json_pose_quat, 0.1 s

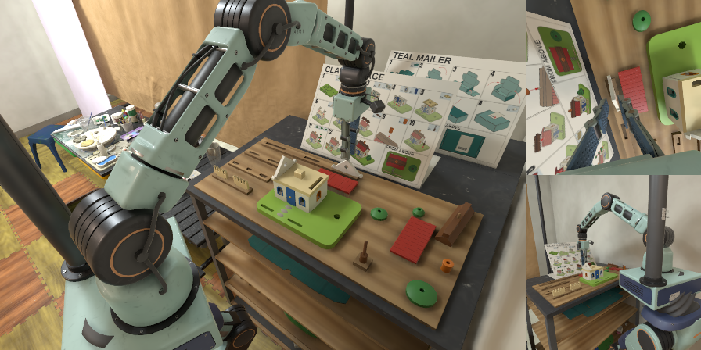R 623 208 101, 1 0 -100, -93 -37 -1, 24. Base. Camera 113 -353 598, 30 74 -61, 89 -45 -11
{"arm": {"position": [0.623, 0.208, 0.101], "rotation": [0.003, -0.827, 0.562, -0.002], "gripper": 0.024}, "base": [0.000, 0.000, 0.000]}

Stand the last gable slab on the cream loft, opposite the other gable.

{"arm": {"position": [0.623, 0.208, 0.097]}}
